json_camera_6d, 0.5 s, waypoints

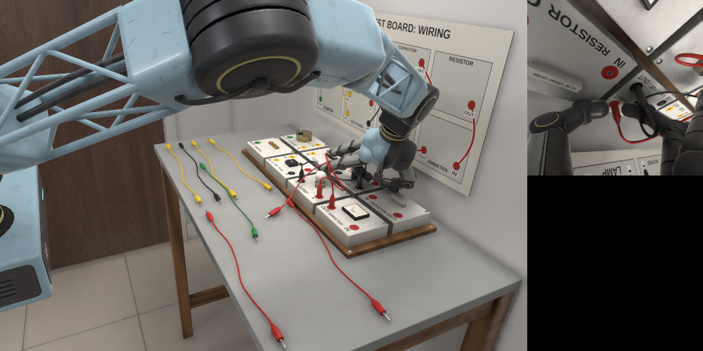R 269 15 963, 2 57 82, -88 -38 28, 17, tips 0 -21 158, 30 124 157, 0 19 160, -30 122 160. Camera 503, 0 -89 -46
{"arm": {"position": [0.269, 0.015, 0.963], "rotation": [-0.467, 0.730, -0.499, -0.884, -0.375, 0.279], "gripper": 0.017, "thumb": [0.000, -0.021, 0.158], "index": [0.030, 0.124, 0.157], "middle": [0.000, 0.019, 0.160], "ring": [-0.030, 0.122, 0.160]}}

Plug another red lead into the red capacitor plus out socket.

{"arm": {"position": [0.269, -0.002, 0.958], "rotation": [-0.441, 0.739, -0.509, -0.895, -0.316, 0.315], "gripper": 0.017, "thumb": [0.000, -0.021, 0.158], "index": [0.030, 0.125, 0.156], "middle": [0.000, 0.020, 0.160], "ring": [-0.030, 0.126, 0.156]}}
